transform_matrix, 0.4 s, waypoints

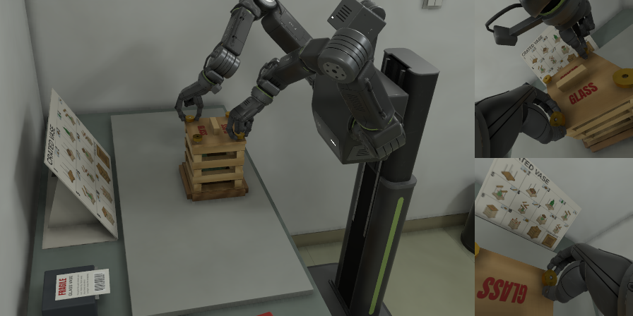R 526 -101 1056, -2 -1 -100, 92 -39 -1, 26, tips 10 19 105, 21 58 106, 5 58 105, -9 35 47, -18 35 42. L 404 21 1055, 0 0 -100, -99 -16 0, 22, tips 13 -21 105, 20 -55 106, 5 -56 105, -8 -34 55, -18 -33 50. Base. Camera 769 1274 1788, -24 -82 -53, -97 25 5
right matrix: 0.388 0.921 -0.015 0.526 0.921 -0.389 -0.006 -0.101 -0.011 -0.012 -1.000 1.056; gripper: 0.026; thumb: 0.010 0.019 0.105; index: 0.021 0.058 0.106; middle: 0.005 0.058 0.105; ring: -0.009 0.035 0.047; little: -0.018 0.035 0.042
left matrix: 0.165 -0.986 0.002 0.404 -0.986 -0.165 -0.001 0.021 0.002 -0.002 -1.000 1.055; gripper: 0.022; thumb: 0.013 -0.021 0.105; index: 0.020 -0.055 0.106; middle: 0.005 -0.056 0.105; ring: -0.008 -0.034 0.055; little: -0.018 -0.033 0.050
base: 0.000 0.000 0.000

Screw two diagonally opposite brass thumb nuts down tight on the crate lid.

right matrix: -0.624 0.781 -0.003 0.525 0.781 0.624 -0.006 -0.103 -0.003 -0.006 -1.000 1.058; gripper: 0.033; thumb: 0.012 0.016 0.105; index: 0.021 0.062 0.106; middle: 0.006 0.061 0.105; ring: -0.009 0.034 0.052; little: -0.018 0.034 0.047
left matrix: -0.656 -0.755 -0.001 0.404 -0.755 0.656 0.002 0.020 -0.001 0.002 -1.000 1.054; gripper: 0.005; thumb: 0.014 -0.031 0.102; index: 0.019 -0.052 0.105; middle: 0.005 -0.051 0.104; ring: -0.008 -0.034 0.053; little: -0.017 -0.033 0.047
